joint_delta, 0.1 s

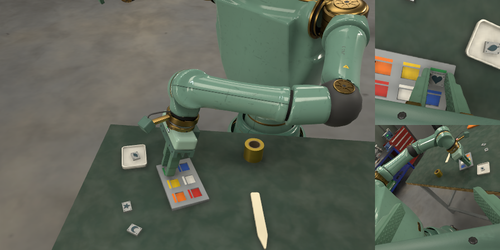R joints 72 62 -20 105 -77 101 -46, 454 -237 1148, 3 92 -40, 92 -19 -36, 110. L joints 93 34 -80 89 -136 97 1, 618 154 863, 23 -11 -97, -41 -91 0, 24. Torso joints 215. Camera 979 635 1457, -52 -59 -62, -74 67 -1

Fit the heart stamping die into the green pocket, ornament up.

L500499500498500500499510
